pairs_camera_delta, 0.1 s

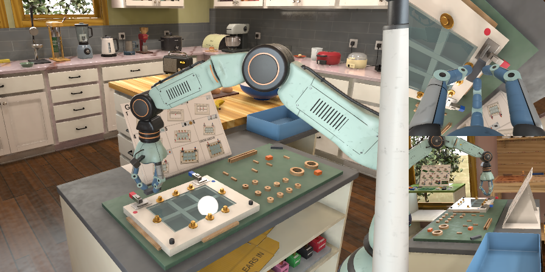R -157 149 1011, -1 93 36, -67 -27 69, 22, tips 0 -19 147, 16 10 146, -16 10 147. Base. Camera 586, 0 -94 -35

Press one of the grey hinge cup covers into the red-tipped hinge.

position x=-23 y=+21 z=-12 rotation rx=-0.5 ry=+1.4 rz=+0.7 grip=-3 thumb thumb_x=+0 thumb_y=+3 thumb_z=-1 index index_x=+0 index_y=-1 index_z=+0 middle middle_x=+1 middle_y=-2 middle_z=-1
